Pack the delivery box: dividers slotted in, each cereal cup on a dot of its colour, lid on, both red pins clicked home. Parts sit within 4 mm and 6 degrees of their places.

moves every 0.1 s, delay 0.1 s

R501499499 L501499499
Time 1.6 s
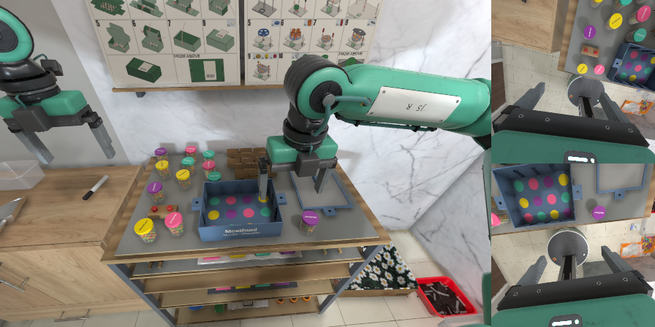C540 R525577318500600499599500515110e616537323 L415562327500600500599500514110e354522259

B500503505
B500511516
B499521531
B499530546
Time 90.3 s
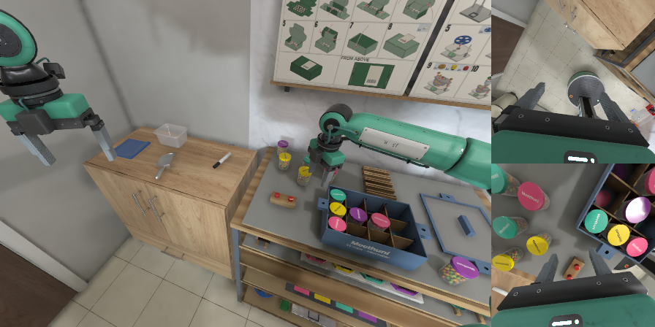C540 R559616374500600499535499406063e628563317 L415563328500600500599500514110e354523259

R477502547501497500500
R477501547501497500500
R477502546501497500500
R478502546501497500500
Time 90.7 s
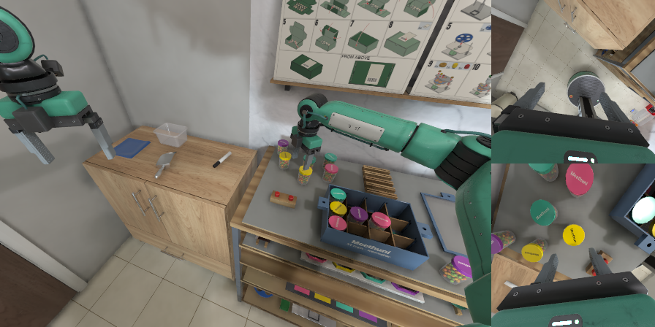C540 R548616394500600499539499408063e610563329 L415562327500600500599500514110e354522259

R480503544502497500500
R485505533502498500500
R491507520501499499500
R497505509
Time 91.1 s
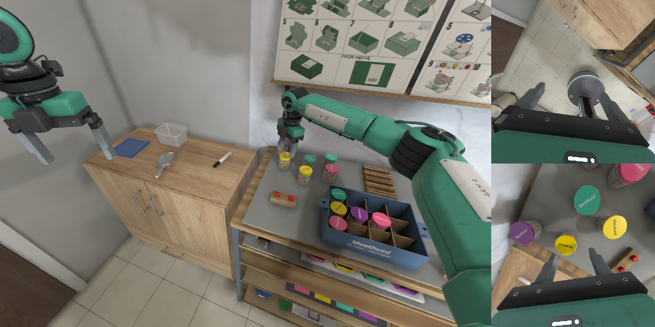C540 R540619411500600499542500409063e594563336 L415562327500600500599500514110e354522258

R500501502501499500500
hold
hold
hold
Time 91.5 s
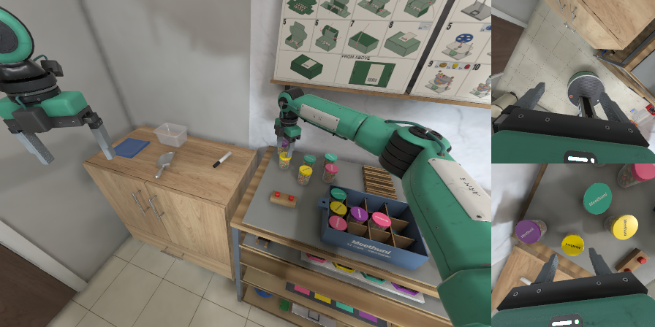C540 R539620412500600500543500410063e593564336 L415562327500600500599500514110e354522259

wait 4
R501499499
hold
hold
R501507498
R502514498
R502517499
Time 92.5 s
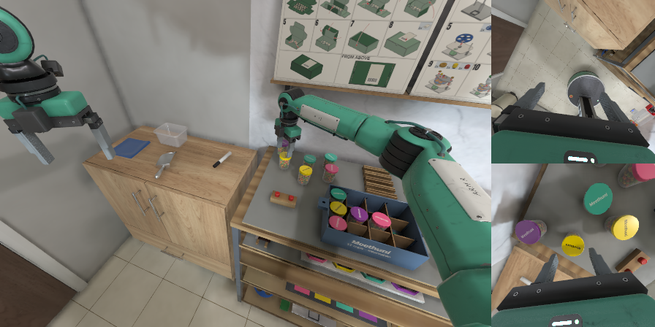C540 R540622412500600500543500410063e594565336 L415562327500600500599500514110e354522259

R501515499
R500508499
hold
hold
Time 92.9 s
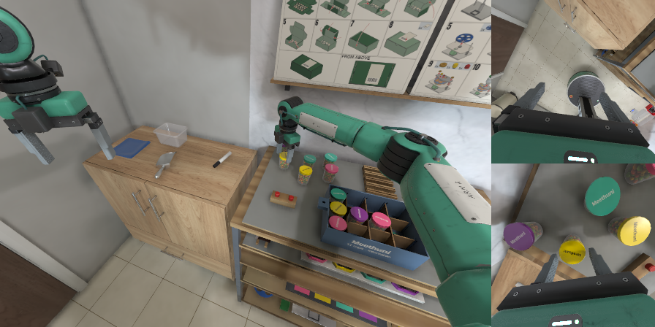C540 R540627412500600500543500410063e593567336 L415562327500600500599500514110e354522258

R501499499500500500481
hold
hold
hold
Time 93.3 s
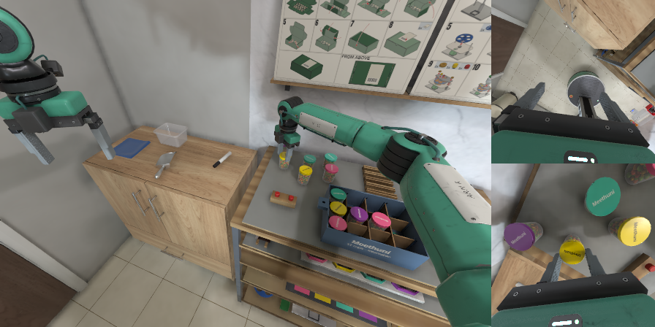C540 R540627412500600500543500410047e593567336 L415562327500600500599500514110e354522259

R500497498
R501489497
R504477496500500500496
R510464491
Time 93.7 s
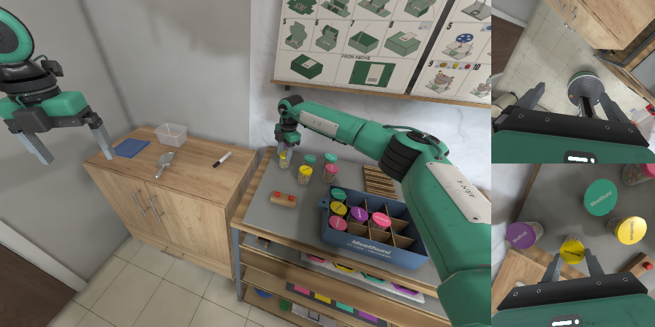C540 R541622412500600500543500410046e595565335 L415562327500600500599500514110e354522258

R517456483
R524456477500501501500
R530463472
R536478467
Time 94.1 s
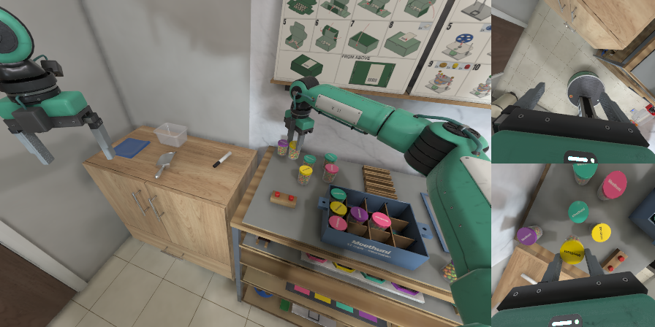C540 R550605403500600501542501409046e608558330 L415562327500600500599500514110e354522259

R540491463
R542498462
R542500461
R541501461
